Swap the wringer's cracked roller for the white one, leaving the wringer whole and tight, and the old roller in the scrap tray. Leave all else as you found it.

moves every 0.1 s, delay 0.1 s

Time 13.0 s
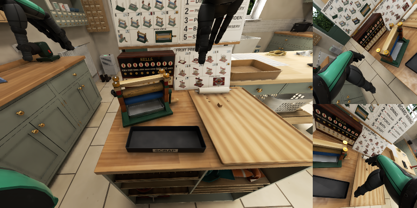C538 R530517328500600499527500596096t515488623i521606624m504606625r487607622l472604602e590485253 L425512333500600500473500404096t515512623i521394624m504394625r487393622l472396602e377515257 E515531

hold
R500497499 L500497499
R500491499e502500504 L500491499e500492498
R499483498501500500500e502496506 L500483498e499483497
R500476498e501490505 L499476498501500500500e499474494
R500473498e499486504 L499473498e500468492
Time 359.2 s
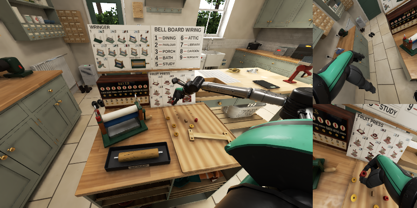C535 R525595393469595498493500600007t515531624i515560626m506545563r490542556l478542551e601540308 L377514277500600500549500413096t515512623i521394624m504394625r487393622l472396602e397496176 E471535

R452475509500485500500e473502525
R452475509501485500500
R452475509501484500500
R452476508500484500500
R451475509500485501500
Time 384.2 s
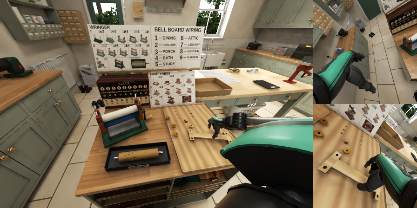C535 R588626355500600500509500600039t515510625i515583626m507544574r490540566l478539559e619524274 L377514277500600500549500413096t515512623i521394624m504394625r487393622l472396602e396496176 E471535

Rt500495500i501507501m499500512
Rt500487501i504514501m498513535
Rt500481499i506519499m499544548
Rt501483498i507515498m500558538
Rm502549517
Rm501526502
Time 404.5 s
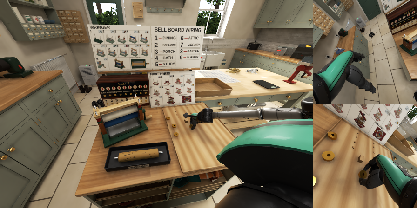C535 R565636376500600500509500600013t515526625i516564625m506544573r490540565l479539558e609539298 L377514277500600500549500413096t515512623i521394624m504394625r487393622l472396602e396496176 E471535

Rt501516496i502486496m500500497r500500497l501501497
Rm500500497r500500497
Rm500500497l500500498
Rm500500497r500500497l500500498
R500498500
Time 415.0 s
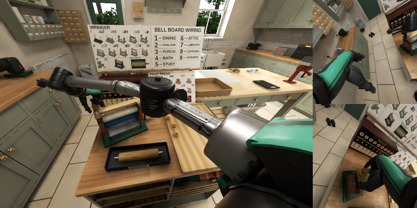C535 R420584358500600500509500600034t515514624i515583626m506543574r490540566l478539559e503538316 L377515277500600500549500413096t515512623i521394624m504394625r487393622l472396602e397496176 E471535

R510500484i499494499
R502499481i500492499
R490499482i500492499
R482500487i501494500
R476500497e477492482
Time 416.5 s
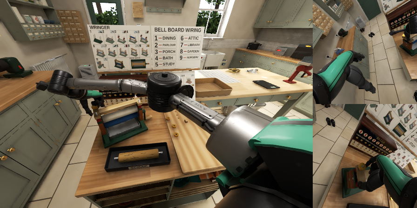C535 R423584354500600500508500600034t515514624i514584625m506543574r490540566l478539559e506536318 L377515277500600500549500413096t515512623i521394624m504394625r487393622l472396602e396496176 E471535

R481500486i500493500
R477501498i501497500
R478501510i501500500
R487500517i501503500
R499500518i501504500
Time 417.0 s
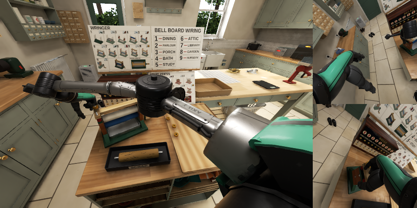C535 R415584352500600500509500600030t515514624i515574625m506543574r490540566l478539559e498536312 L377515277500600500549500413096t515512623i521394624m504394625r487393622l472396602e397496176 E471535

R511499514i500504500
R520499508i500504500
R524499501i498505500
R527500497
R521500488i494496500
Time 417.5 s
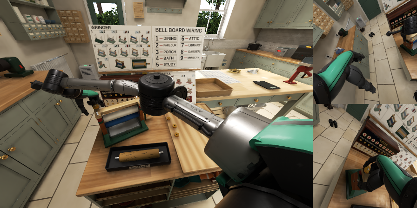C535 R419584357499600500507500600035t515514624i520585626m506543574r490540566l478539559e503535315 L377515277500600500549500413096t515512623i521394624m504394625r487393622l472396602e398496176 E471535

R507499480i497491500
R492499481i499492500
R481500487i500493500
R476501498
R477501509i501500500
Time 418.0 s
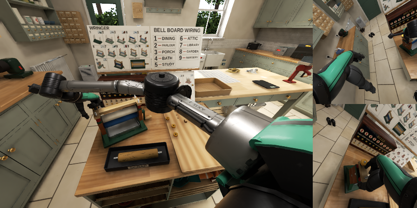C535 R420584350500600500509500600031t515514624i513577625m506543574r490540566l478539559e502535317 L377515277500600500549500413096t515512623i521394624m504394625r487393622l472396602e396496176 E471535

R488501517
R500500519i501503500
R512499514
R521499508i500504500
R524499501e527504522
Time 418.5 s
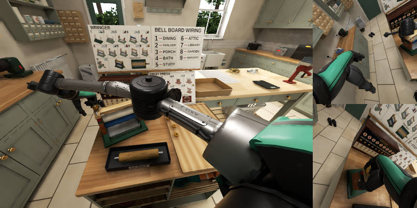C535 R415584356500600499508501600030t515514624i517576625m506543574r490540566l478539559e497535311 L377515277500600500549500413096t515512623i521394624m504394625r487393622l472396602e397496176 E471535

R527500497i496504500
R520500488i494495500
R508499481i497491500
R493499480i499491500
R481500486
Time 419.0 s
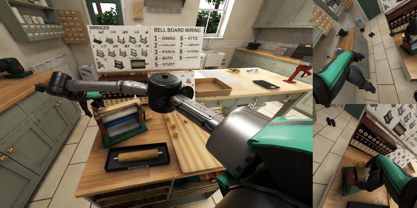C535 R422585353499600500508500600034t515514624i513583626m506543574r490540566l478539559e505537318 L377515277500600500549500413096t515512623i521394624m504394625r487393622l472396602e395496176 E471535

R476501498i501497500
R477501510
R488501518i501502500
R500500518i501503500
R512499514
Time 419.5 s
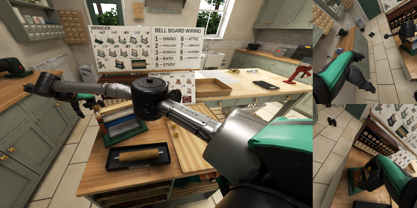C535 R414585354500600499509501600031t515514624i515577625m506543574r490540566l478539559e496536310 L377515277500600500549500413096t515512623i521394624m504394625r487393622l472396602e397496176 E471535

R519499508i500503500
R517499504
Ri497502500
Ri497496500
Ri497494500
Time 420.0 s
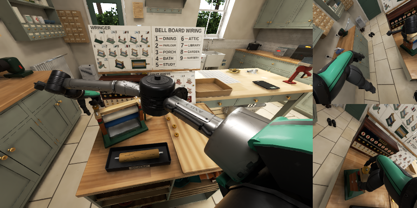C535 R419585358500600500508500600035t515514624i516585626m506543574r490540566l478539559e502536315 L377515277500600500549500413096t515512623i521394624m504394625r487393622l472396602e397496176 E471535

Ri497493499
Ri498492499
Ri500491499
Ri501490500
R506498495i501489500
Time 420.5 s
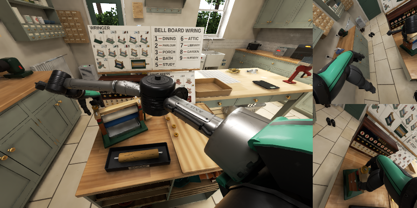C535 R419585358500600500509500600035t515514624i513584625m506543574r490540566l478539559e502536315 L377515277500600500549500413096t515512623i521394624m504394625r487393622l472396602e397496176 E471535

R512498491i502489500
R511498486i502488500
R504498481i502489499
R494499480i502490499
R484500484
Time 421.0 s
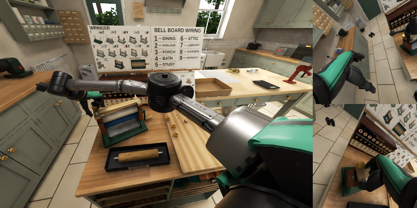C535 R423585353500600500509500600031t515514624i514576625m506543574r490540566l478539559e505536318 L377515277500600500549500413096t515512623i521394624m504394625r487393622l472396602e396496176 E471535

R478500494i501497500
R479500505i500505501
R486500513i499507501
R496500517i500507501
R508499515i500504500
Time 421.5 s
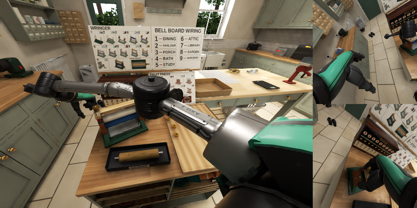C535 R414585354500600499509501600030t515514624i515575625m506543574r490540566l478539559e496536310 L377515277500600500549500413096t515512623i521394624m504394625r487393622l472396602e397496176 E471535

R518499510i499505500
R523499504i498506500
R526499499i497504500
R519499489i497496499
R508499482i498493499
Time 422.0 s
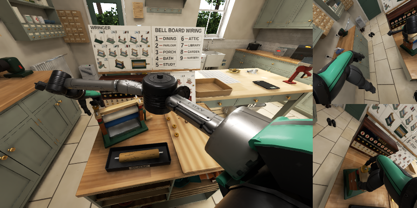C535 R421585357500600500508500600036t515514624i516587626m506543574r490540566l478539559e505536317 L377516277500600500549500413096t515512623i521394624m504394625r487393622l472396602e397496175 E471535

R494499481i499494499
R484500485i500494500
R479501496i501496500
R477501507500499500500
R485501515
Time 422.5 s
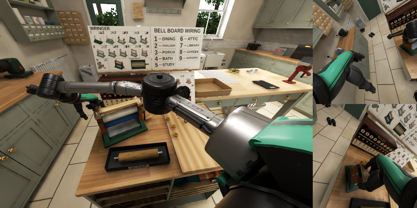C535 R417585351500600500509500600030t515514624i514575624m506543574r490540566l478539559e498536313 L377515277500600500549500413096t515512623i521394624m504394625r487393622l472396602e396496176 E471535

R496500518i500504501
R508499516i500504501
R518499511i500506501
R519500507i499507501
Ri498507500
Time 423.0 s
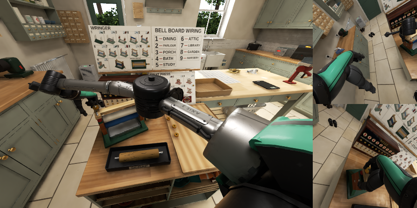C535 R417585356499600500506500600030t515514624i519575626m506543574r490540566l478539559e501535314 L377516277500600500549500413096t515512623i521394624m504394625r487393622l472396602e397496176 E471535

Ri496506500
Ri496499499
Ri496496500
Ri496494500
Ri498493500
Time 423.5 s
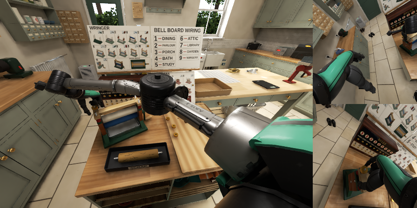C535 R419585358500600500508500600035t515514624i514585626m506543574r490540566l478539559e501535315 L377515277500600500549500413096t515512623i521394624m504394625r487393622l472396602e396496176 E471535

Ri500492500
Ri501491499
Ri501490499
R501500496i502490499e502504502
R502500494i502490500
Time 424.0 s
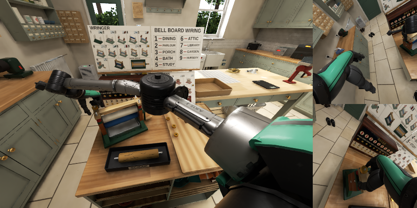C535 R419585358500600500509500600034t515514624i513583625m506543574r490540566l478539559e502536315 L377515277500600500549500413096t515512623i521394624m504394625r487393622l472396602e396496176 E471535

R504499493i502489500
R504499493i502488500
R504499492i502487499
R503499491i503487499
R501499491i503486499
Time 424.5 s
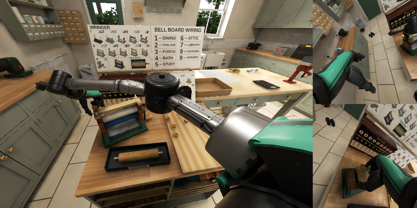C535 R422585356500600500509500600034t515514624i513583625m506543574r490540566l478539559e505536317 L377515277500600500549500413096t515512623i521394624m504394625r487393622l472396602e396496176 E471535

R498500491
R496500490i503488499
R494499490
R493499491
R492499491
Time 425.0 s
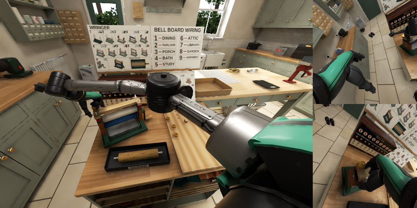C535 R422585353500600500510500600031t515514624i514577625m506543574r490540566l478539559e504536317 L377515277500600500549500413096t515512623i521394624m504394625r487393622l472396602e396496176 E471535

R490500492
R489500495i503496500
R493501499i500505501
R495500500i499510501
R496500501i498510501
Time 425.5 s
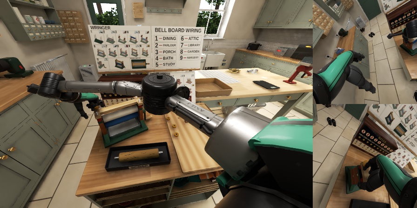C535 R419585351500600500508500600028t515514624i517570625m506543574r490540566l478539559e502536315 L377515277500600500549500413096t515512623i521394624m504394625r487393622l472396602e397496176 E471535

R496499502i498510501
R495500504i498510501
R495500505i498511500
R496501506i499511500
R497501508i499512500
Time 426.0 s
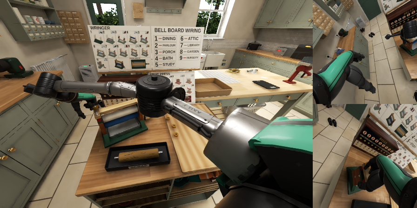C535 R416584352500600500508500600030t515514624i515575625m506543574r490540566l478539559e499536313 L377515277500600500549500413096t515512623i521394624m504394625r487393622l472396602e397496176 E471535

R498501509i499513500
R500501509i499513500
R502500509i499510500
R504500509
R506500508i498508500
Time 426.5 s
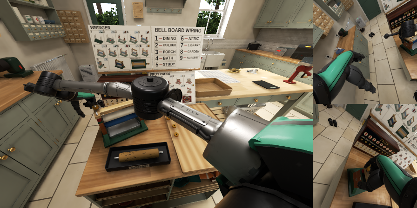C535 R414585354500600500507500600033t515514624i516581626m506543574r490540566l478539559e497536311 L377515277500600500549500413096t515512623i521394624m504394625r487393622l472396602e397496176 E471535

R507500506i498502499
R507499504i498499499
R507499502i498496499
R506499500i499494500
R506500499i500492500
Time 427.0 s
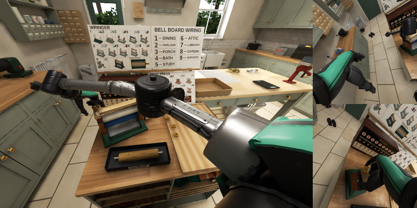C535 R417585357500600500508500600037t515514624i514589625m506543574r490540566l478539559e500536313 L377515277500600500549500413096t515512623i521394624m504394625r487393622l472396602e397496176 E471535

R507500499i500490501
R507499498i500489500
R508499497i499487500
R509499496i499486500
R509499494i499485500
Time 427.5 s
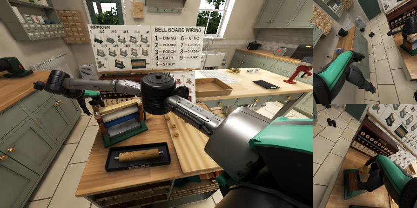C535 R420585357500600500508500600036t515514624i516587625m506543574r490540566l478539559e504536316 L377515277500600500549500413096t515512623i521394624m504394625r487393622l472396602e397496176 E471535

R507499492i499483499
R503499491i501486499
R500500491i501485499
R497500491i502489499
R496500492
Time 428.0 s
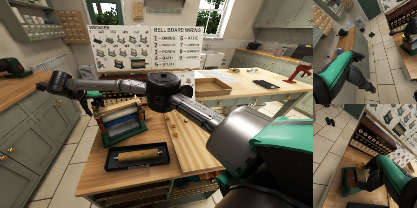C535 R422584355500600500509500600031t515514624i513577625m506543574r490540566l478539559e505536318 L377515277500600500549500413096t515512623i521394624m504394625r487393622l472396602e396496176 E471535

R494500491i502492499
R493500491
R491500490i503492499
R490500491
R488500491
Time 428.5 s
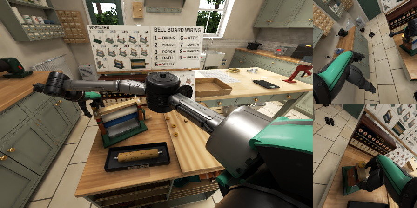C535 R422585353500600500510500599033t515514624i513581625m506543574r490540566l478539559e503536317 L377515277500600500549500413096t515512623i521394624m504394625r487393622l472396602e396496176 E471535

R498500500500500500500
Ri504488500
Ri504489500
hold
Ri504493500
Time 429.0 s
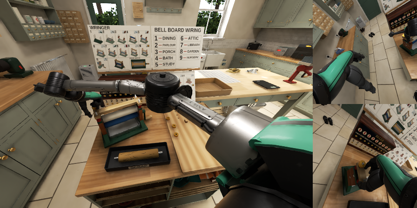C535 R423585354501600500512500599030t515514624i514576625m506543574r490540566l478539559e505536317 L377515277500600500549500413096t515512623i521394624m504394625r487393622l472396602e396496176 E471535

Ri504495500
R496499497
R499495497i503496499
R501489498i502497499
R502481500i501500500
